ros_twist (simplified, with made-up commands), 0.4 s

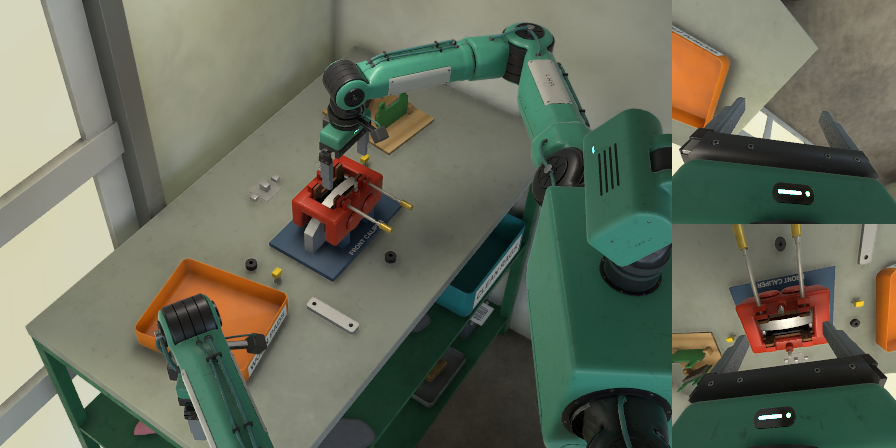R 461 -508 195, 0 0 -100, 53 85 0, 110. L 653 45 202, 0 0 -100, 0 100 0, 110. Base. Camera 403 741 1415, 4 -67 -74, -100 -6 0

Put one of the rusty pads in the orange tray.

right_twist: {linear: {x: -0.001, y: 0.000, z: -0.016}, angular: {x: 0.00, y: 0.00, z: 0.00}}
right_gripper: {position: 0.110}
left_twist: {linear: {x: 0.000, y: 0.000, z: 0.000}, angular: {x: 0.00, y: 0.00, z: 0.00}}
left_gripper: {position: 0.110}
cmd_vel: {linear: {x: 0.000, y: 0.000}, angular: {z: 0.000}}
